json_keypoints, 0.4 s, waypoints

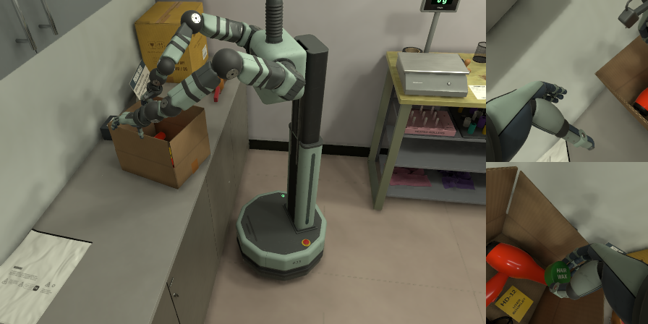R 579 -120 1034, -5 9 -99, 62 -78 -10, 37, tips 12 14 105, 18 64 105, 3 64 106, -10 57 102. L 658 142 1130, 24 -30 -92, -77 52 -37, 81, tips 12 11 103, 18 -90 104, 3 -89 105, -11 -90 102. Base. Camera 507 1332 1895, -17 -75 -64, -97 26 -4
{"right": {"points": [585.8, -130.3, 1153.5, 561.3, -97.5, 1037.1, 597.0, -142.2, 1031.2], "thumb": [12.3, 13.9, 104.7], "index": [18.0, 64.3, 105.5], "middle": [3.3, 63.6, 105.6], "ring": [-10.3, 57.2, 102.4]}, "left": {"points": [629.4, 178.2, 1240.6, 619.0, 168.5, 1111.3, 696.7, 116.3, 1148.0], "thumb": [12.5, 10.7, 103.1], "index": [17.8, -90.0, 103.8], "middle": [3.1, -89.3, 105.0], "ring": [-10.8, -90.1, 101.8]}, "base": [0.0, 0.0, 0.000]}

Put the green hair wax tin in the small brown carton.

{"right": {"points": [556.7, -90.1, 1039.0, 537.5, -66.0, 921.0, 564.8, -99.0, 917.6], "thumb": [13.6, 28.4, 101.7], "index": [17.0, 55.1, 103.5], "middle": [3.0, 58.2, 104.2], "ring": [-10.3, 57.1, 102.4]}, "left": {"points": [629.5, 177.9, 1240.7, 618.9, 168.4, 1111.4, 696.7, 116.2, 1148.0], "thumb": [12.5, 11.0, 103.6], "index": [17.8, -90.1, 103.7], "ring": [-10.8, -89.9, 101.8]}}
